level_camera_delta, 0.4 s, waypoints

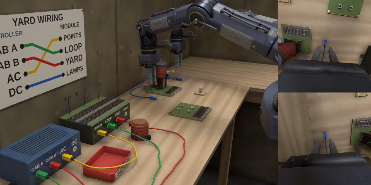R 205 371 1505, 9 99 -5, -47 0 -88, 28. L 55 370 1218, 10 99 -5, -43 0 -90, 28. Base. Camera 454, 0 33 94, 100 0 0

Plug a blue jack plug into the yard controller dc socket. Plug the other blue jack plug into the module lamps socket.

R506569492500500500500 L505570492500505501500 B500500500
